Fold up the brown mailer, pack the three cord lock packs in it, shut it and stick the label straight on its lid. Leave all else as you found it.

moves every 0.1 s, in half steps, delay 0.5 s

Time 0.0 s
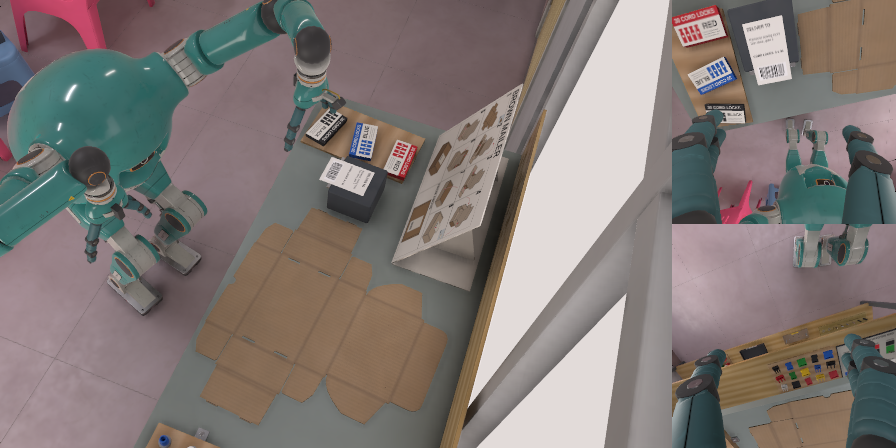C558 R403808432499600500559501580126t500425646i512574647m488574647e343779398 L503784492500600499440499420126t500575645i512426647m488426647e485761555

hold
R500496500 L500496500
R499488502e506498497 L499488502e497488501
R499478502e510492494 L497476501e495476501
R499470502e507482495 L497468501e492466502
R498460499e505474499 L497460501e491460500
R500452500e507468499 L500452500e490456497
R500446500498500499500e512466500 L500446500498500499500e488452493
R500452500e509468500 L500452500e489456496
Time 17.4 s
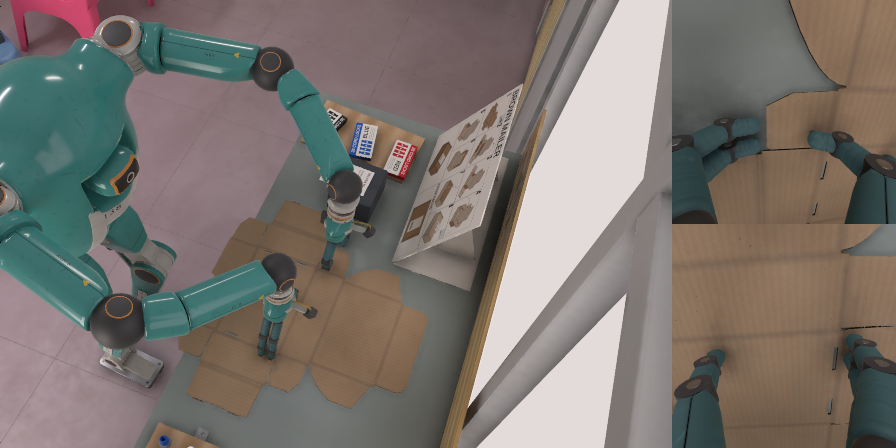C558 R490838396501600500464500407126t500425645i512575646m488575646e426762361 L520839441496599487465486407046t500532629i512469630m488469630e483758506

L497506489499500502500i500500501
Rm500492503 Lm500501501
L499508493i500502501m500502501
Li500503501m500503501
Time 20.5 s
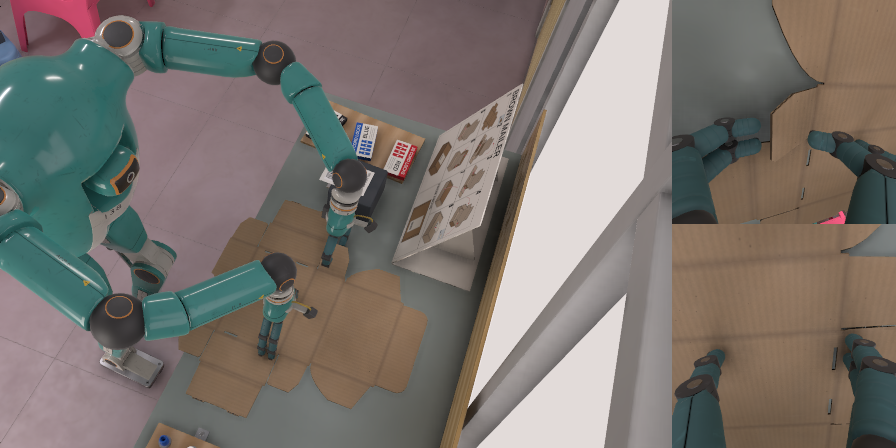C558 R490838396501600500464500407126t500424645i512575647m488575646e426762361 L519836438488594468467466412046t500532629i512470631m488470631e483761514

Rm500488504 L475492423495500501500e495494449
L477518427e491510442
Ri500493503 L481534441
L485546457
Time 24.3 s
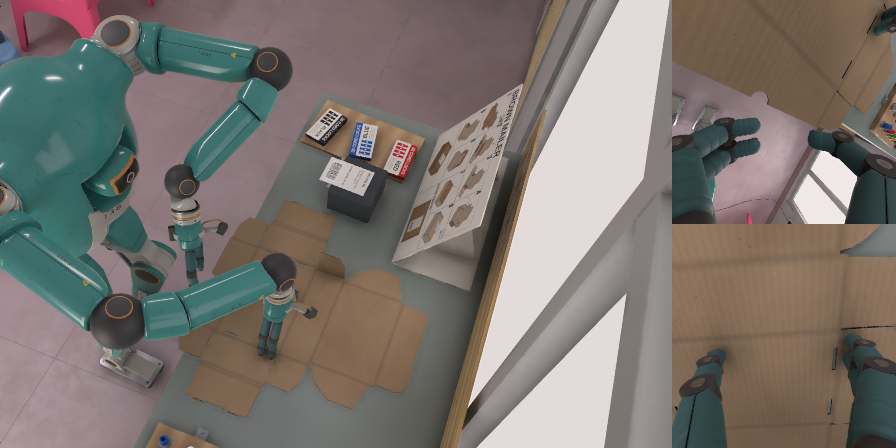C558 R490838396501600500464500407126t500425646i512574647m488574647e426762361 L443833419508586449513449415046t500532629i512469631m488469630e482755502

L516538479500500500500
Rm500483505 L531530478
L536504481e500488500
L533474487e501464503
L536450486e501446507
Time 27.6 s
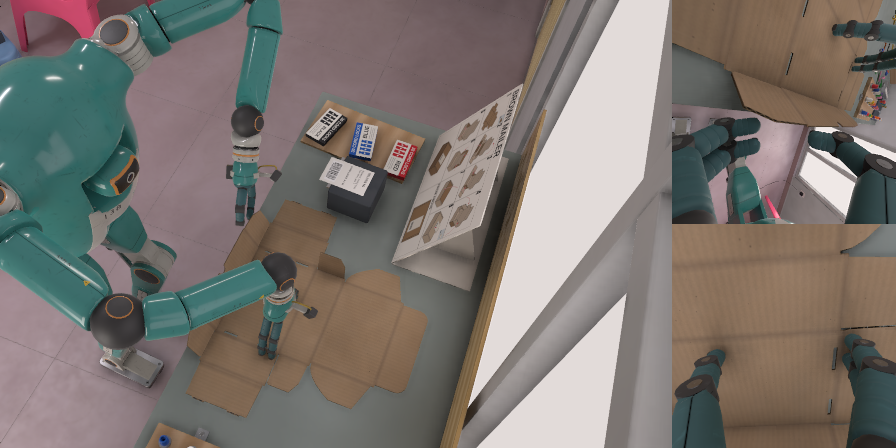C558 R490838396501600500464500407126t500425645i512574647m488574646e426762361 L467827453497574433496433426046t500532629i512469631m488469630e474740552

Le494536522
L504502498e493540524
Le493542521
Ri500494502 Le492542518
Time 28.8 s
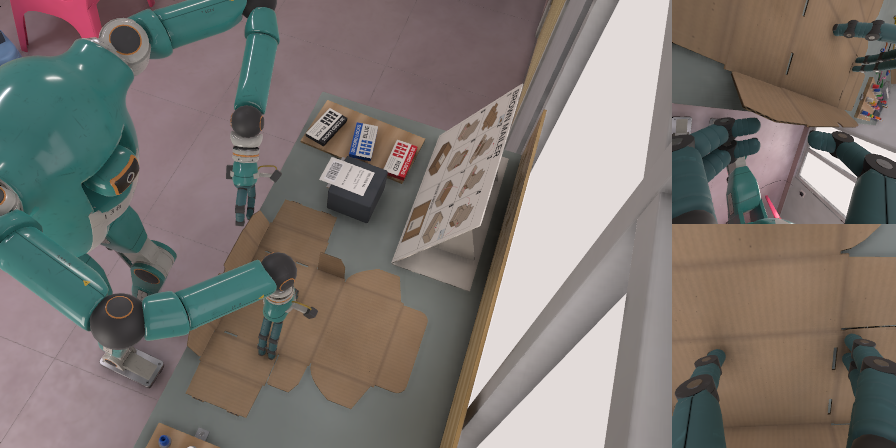C558 R490838396501600500464500407126t500425645i512574647m488574646e426762361 L467827453497574433496433426046t500532629i512469631m488469630e470761563

Rt500510503i500493502 L521498491503506499500e502524492
Rm500481505 L539494483506514501500
L560484472504518500500
L566480457503520499500
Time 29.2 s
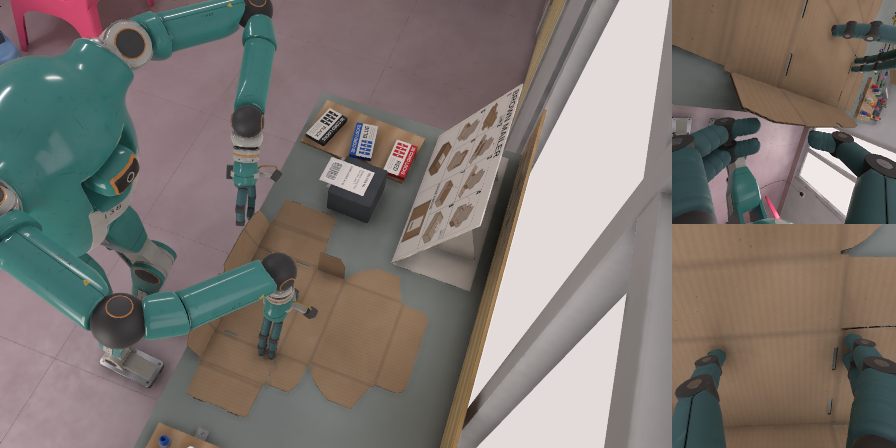C558 R490838396501600500464500407126t500425646i512574647m488574647e426762361 L467827453497575433496433426046t500532629i512469631m488469630e467772566

Rt500510504 L557484440500520500500
L539492428500522500500
L512502426500522500500
Ri500494503 L487510430500520500500
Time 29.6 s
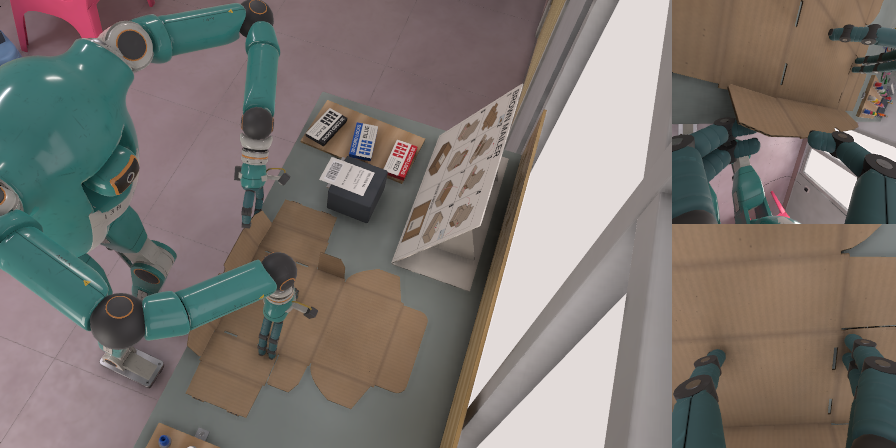C558 R490838396501600500464500407126t500425645i512574646m488574647e426762361 L474825450491576436490435424046t500532629i512469631m488469630e470774561

L468514443500514500500
L459514456
Ri500494502m500481506 L458514474
L463514484m500501500
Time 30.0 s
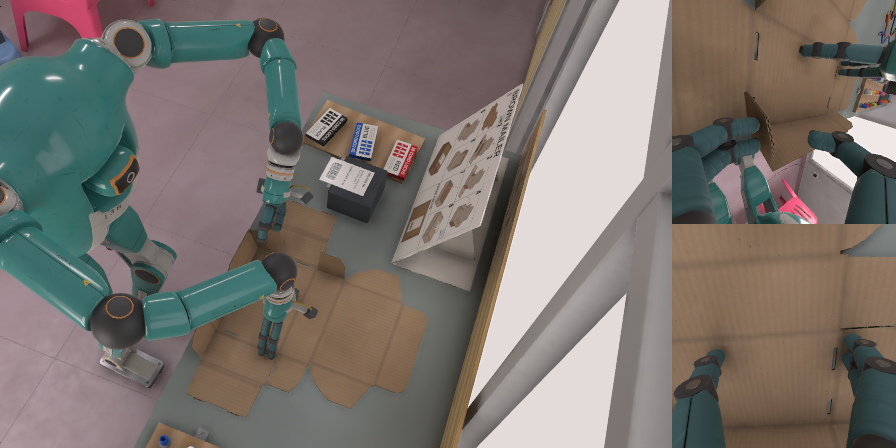C558 R490838396500600500464500407126t500425645i512573646m488574646e426762361 L481823437481576438478436427047t500532629i512469631m488469630e477777545

L473514491500500500500
L484508496
L505482499
Ri500495502 L524456502503500499500
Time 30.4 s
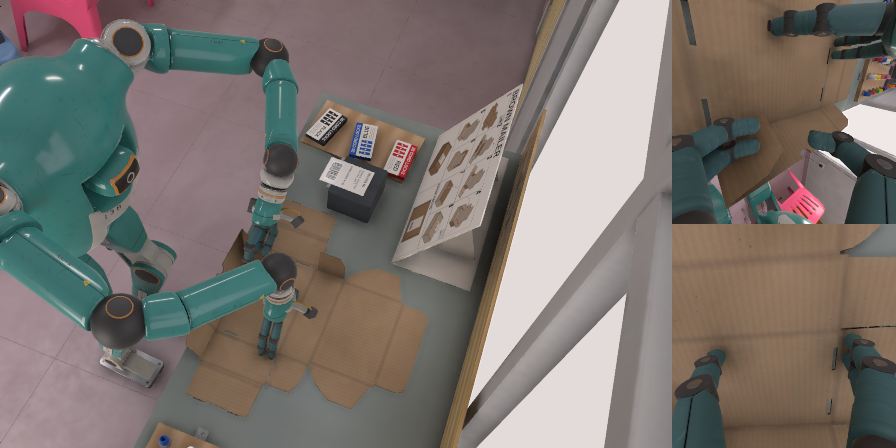C558 R490838396501600500464500407126t500425645i512574647m488574646e426762361 L473825427477577440473436428047t500532629i512469631m488468630e479781536

L546430512511500497500
L558426528520500493500
L560448557529500489500e508426509
Rm500481505 L552480583537500487500
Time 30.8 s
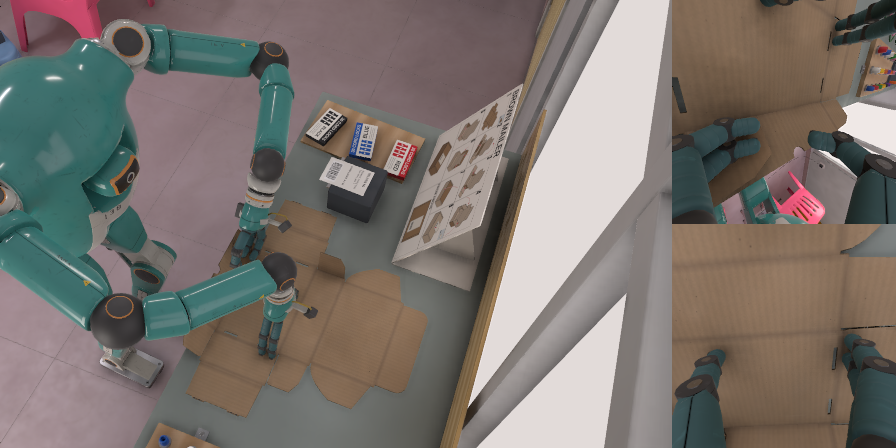C558 R490838396501600500464500407126t500425645i512574647m488574647e426762361 L469825426477577440473436428046t500532629i512469631m488469630e479781536

L546502597541500484500
L541520602540500486500
L541542597532500488500
L542560588523502492500
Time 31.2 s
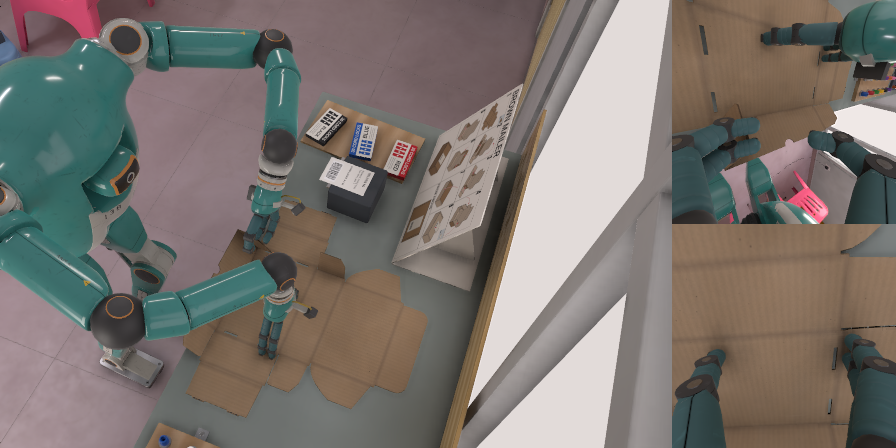C558 R490838396501600500464500407126t500425645i512574647m488574647e426762361 L479811433482585451470447420046t500532629i512469631m488469630e481768536

L541572581517500494500
L537576572515500495500
Rt500509504 L527574550
L516564528505500499500
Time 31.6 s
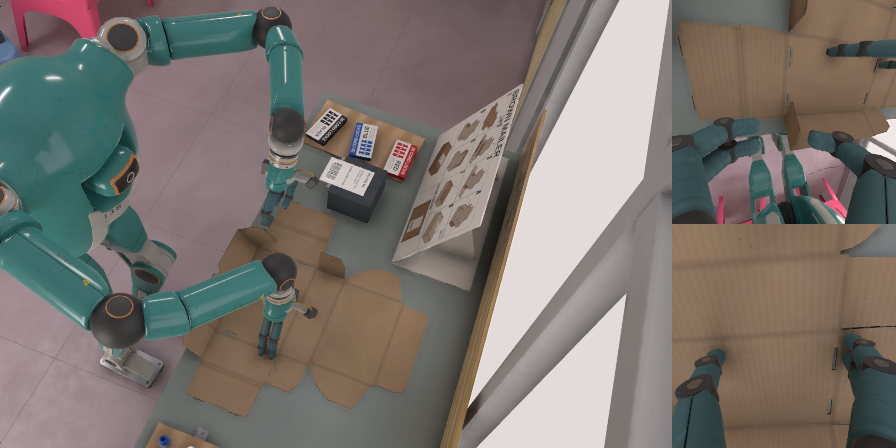C558 R490838396501600500464500407126t500425645i512574647m488574646e426762361 L488815456491597476466474410046t500532629i512469631m488469630e480760543

L509548512
Rt500509503 L505534503
L504518498
hold
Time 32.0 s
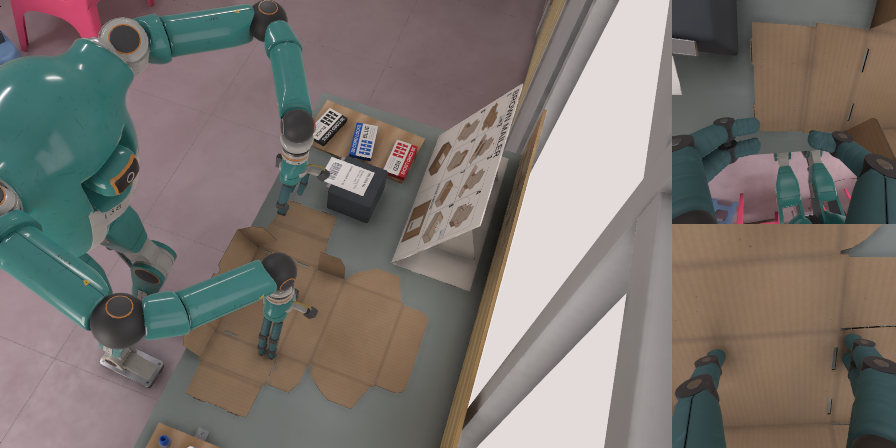C558 R490838396501600500464500407126t500425646i512574647m488574647e426762361 L495830471495599486465485408046t500532629i512469631m488469630e477764550

hold
Rt500508503
Rm500482506 L503504499
L504510498
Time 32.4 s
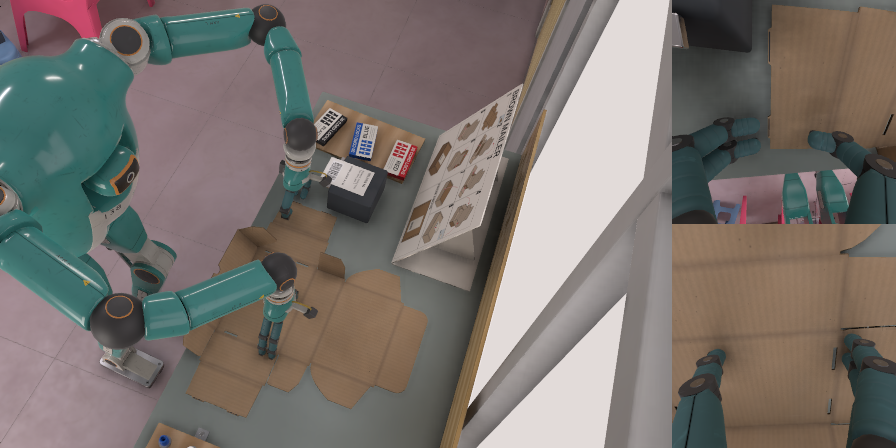C558 R490838396501600500464500407126t500425646i512574647m488574647e426762361 L496837473495599487465486407046t500532629i512469631m488469630e476768550

Ri500496502 L505514496
L505514496
L504512498
Rm500482505 L501510498
Ri500496501 L500510496
L499508490
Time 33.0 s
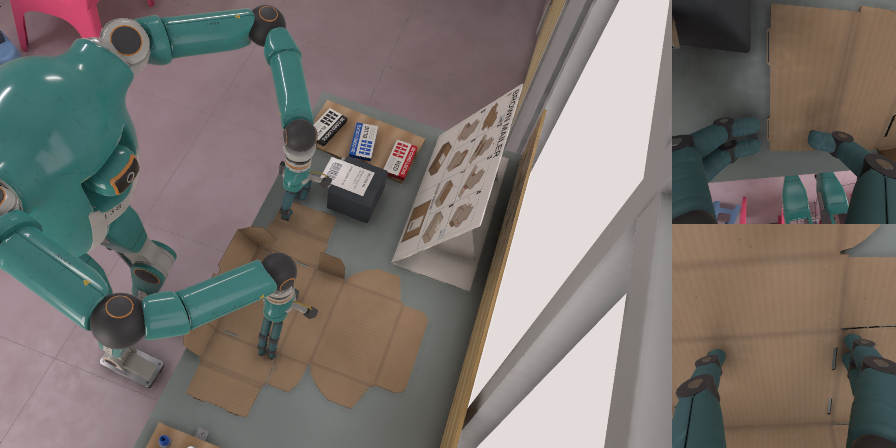C558 R490838396501600500464500407126t500425646i512574647m488574647e426762361 L496838473496599487465486407046t500532629i512469631m488469630e477768550

L498508487499502502500
L497508485i500499501m500499501
Rt500507503 L496508484
Ri500496501 L498508487
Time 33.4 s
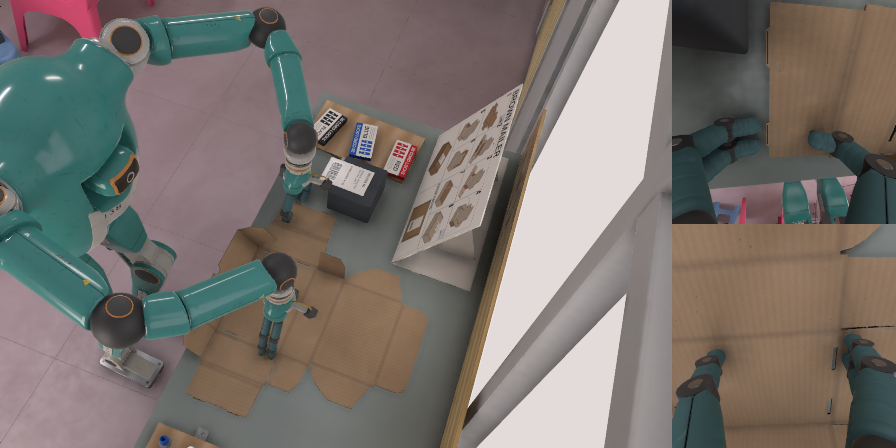C558 R490838396501600499464500407126t500425646i512574647m488574647e426762361 L496839473496599487465486407046t500532629i512470630m488469630e477769550

hold
Li500502501m500502501
Rt500507502 Li500503501m500503501
L499508493
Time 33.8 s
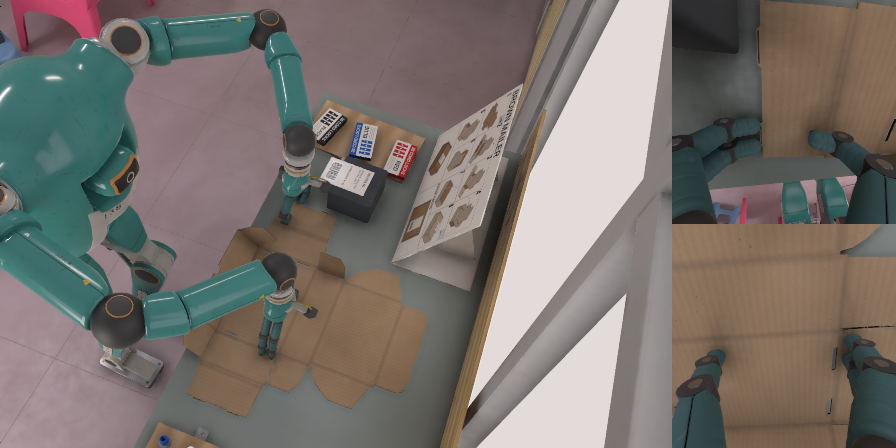C558 R490838396501600500464500407126t500425646i512574647m488574647e426762361 L495839471496599487464487408047t500532629i512468630m488468630e477769548

L498506492i500504501
Ri500497502m500482505 L499504490499500502500m500504501
L499502490502500501500i500505501
L499500490507500499500m500505500
L498492487516502496500i500506500m500506500
Rt500507503m500482505 L496482484527502490500i500506499
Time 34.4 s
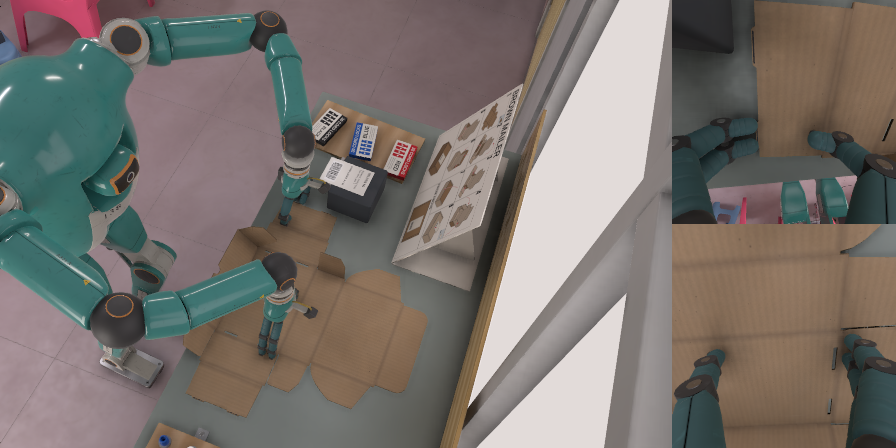C558 R490838396500600499464500407126t500424645i512574646m488574647e426762361 L495839470496599487464487407049t500532629i512467631m488467631e477769548

L492470474538500485500i500507498
L490464465545500482500m500507498
L486464455538502485500m500507497
Ri500496501 L490470462528500488500i500499499m500500499
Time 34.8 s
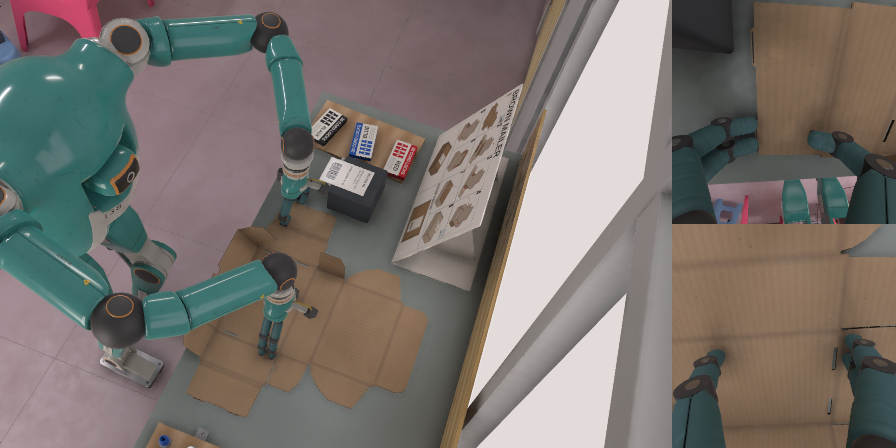C558 R490838396500600500464500407126t500425645i512574647m488574647e426762361 L495838470498600494464494407049t500532629i512466632m488466632e479769544

L492482470515500495500i500497500m500497500
Rt500508503 L497488480503500499500
Ri500497501m500483505 L504488498494500503500
L511490518484500507500i500499500
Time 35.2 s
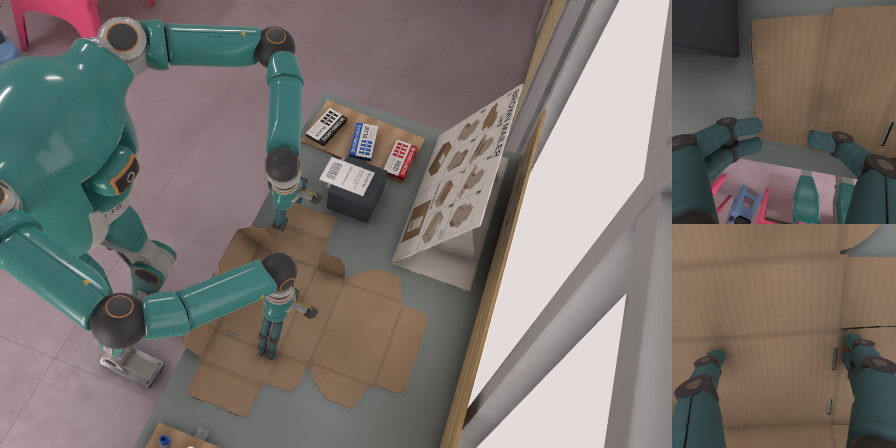C558 R490838396501600499464500407126t500424645i512574647m488574647e426762361 L493831464509597523465525410043t500532629i512472631m488472631e483764524

L518504540469500514500
L523520552454500520500
L522540550445500524500
L519552536443500523500
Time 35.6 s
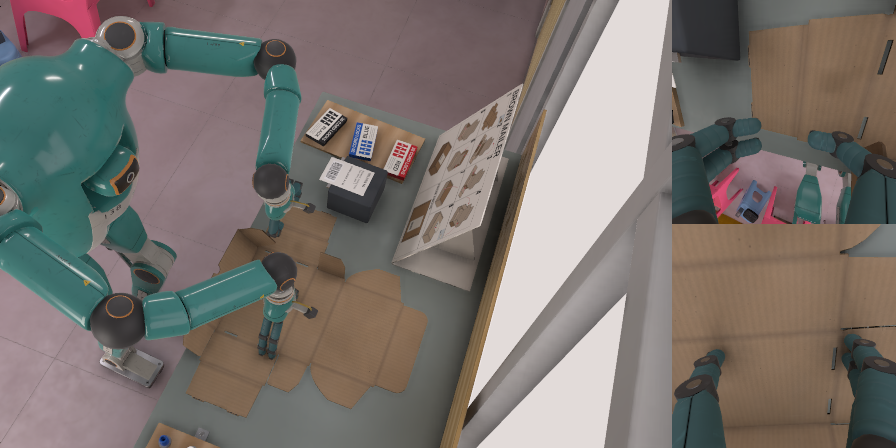C558 R490838396500600499464500407126t500424645i512574647m488574647e426762361 L491827461511596527466529411045t500532629i512470631m488470631e483762519

Ri500497501m500483505 L507546508450498520500
L497530482458498517500
L490504465467500513500
L490480457473500510500
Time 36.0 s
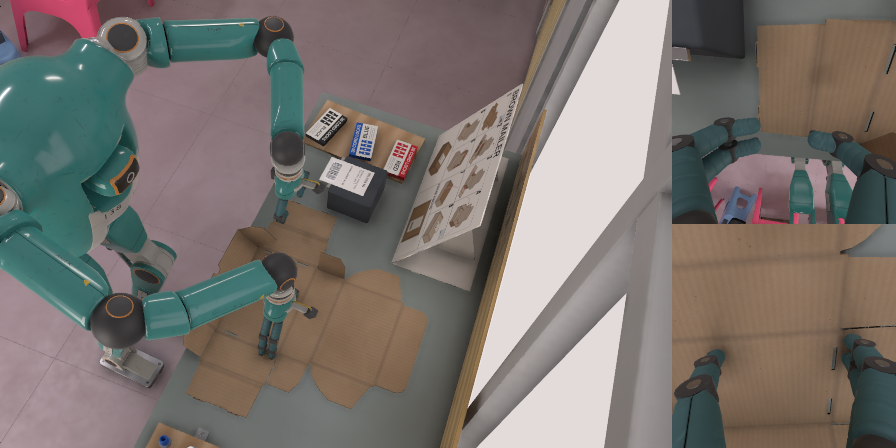C558 R490838396500600499464500407126t500424645i512574647m488574647e426762361 L495830470498600496464496407046t500532629i512469631m488469631e479765544

L494458458476500509500
Rt500508503i500498501 L498444460475500511500e501492503
L503440458476500509500
L506442453479500509500
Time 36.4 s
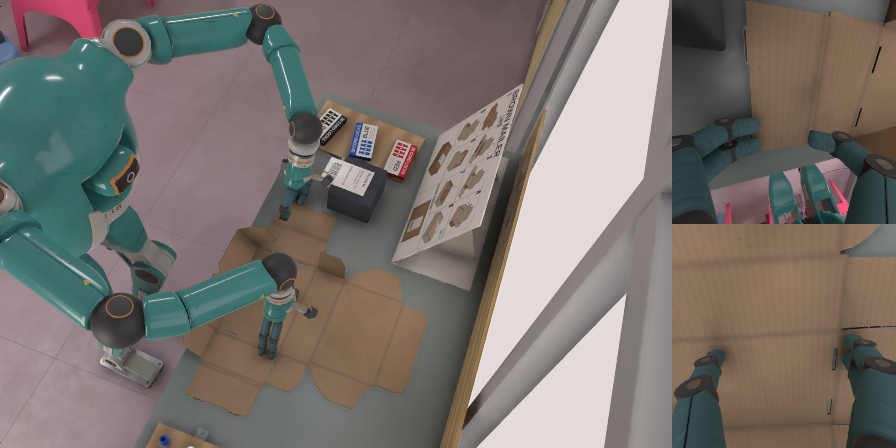C558 R490838396500600500464500407126t500424645i512574646m488574647e426762361 L494836467486592465467462414046t500532629i512469631m488469631e473772556

Rm500483505 L506448446484500507500
L504456440490500506500
L501464434493500505500
Rt500509503 L497472429
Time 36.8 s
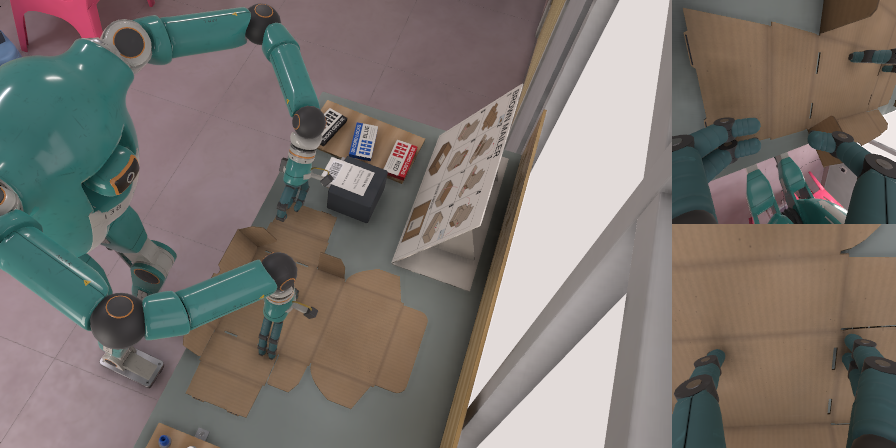C558 R490838396501600500464500407126t500425645i512574646m488574646e426762361 L492824458480583448470445422046t500532629i512469631m488469631e474771556

Rt500509504i500497502 L492482424497500501500
L490492428
L490500441
L492498461503498499500
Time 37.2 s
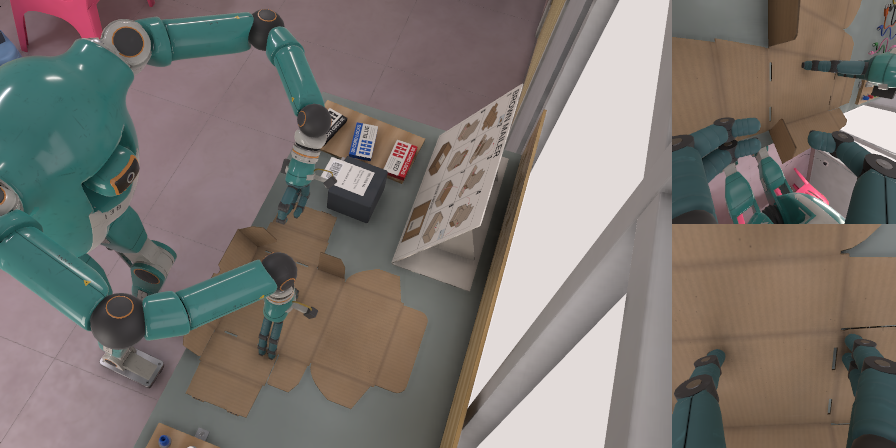C558 R490838396501600500464500407126t500425645i512574646m488574646e426762361 L492813445477577441472436428046t500532629i512469631m488469631e477771548

L501480487506498497500
Rt500508503 L510462503515500495500
L514450499528502491500
L513448485538500485500
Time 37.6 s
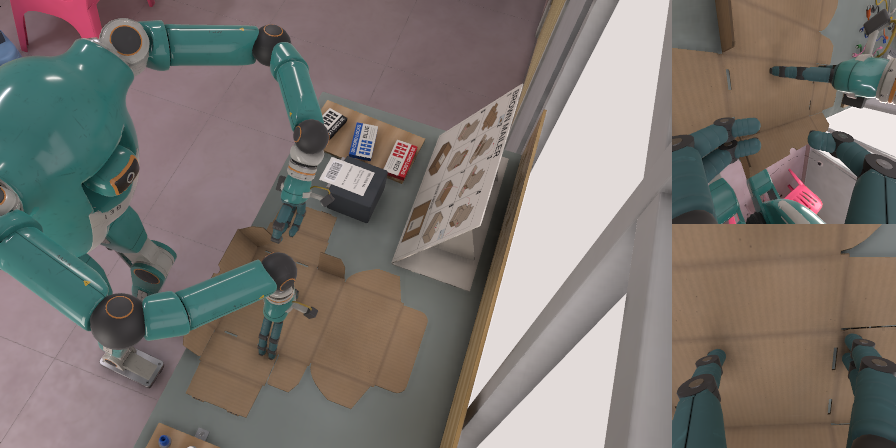C558 R490838396501600500464500407126t500425646i512574647m488574646e426762361 L490810431477577440472436429046t500532629i512469631m488469631e481772536

Ri500496501 L513466473537500484500
Rt500507503m500483506 L511492472529500489500
Rt500507503 L507504483516500496500
Rt500507502
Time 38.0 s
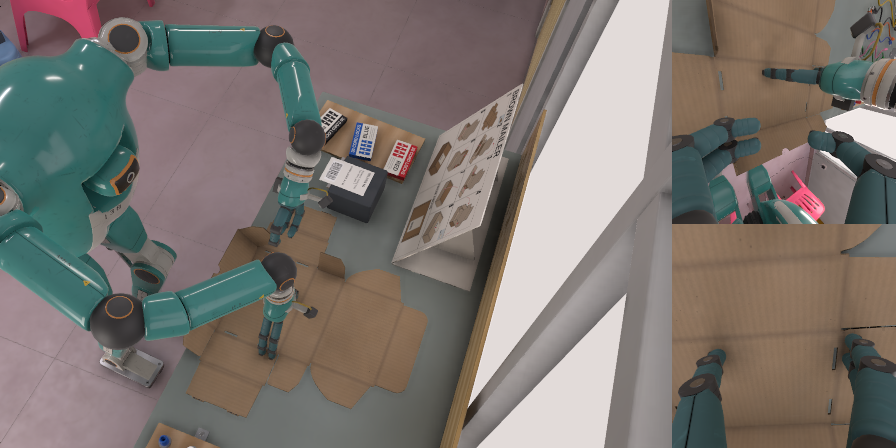C558 R490838396501600500464500407126t500425646i512574647m488574646e426762361 L490803430480584449470446422046t500532629i512469631m488469631e483764530

Ri500497501
Rt500506502m500483505
hold
hold
